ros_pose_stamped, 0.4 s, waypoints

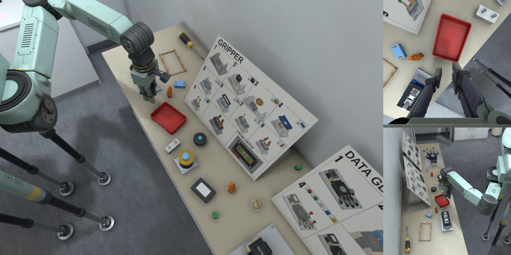R 571 78 118, 0 1 -100, -62 -79 -1, 23. Base. Camera 592 -457 784, 12 48 -87, 97 -23 0
pose: {position: {x: 0.5709, y: 0.0778, z: 0.1184}, orientation: {x: -0.945, y: 0.326, z: 0.001, w: 0.004}}
gripper: {position: 0.0231}
base: {forward: 0.0000, left: 0.0000, turn_left: 0.000}

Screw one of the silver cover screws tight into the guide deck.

pose: {position: {x: 0.5845, y: -0.0607, z: 0.1056}, orientation: {x: -0.997, y: 0.078, z: 0.000, w: -0.001}}
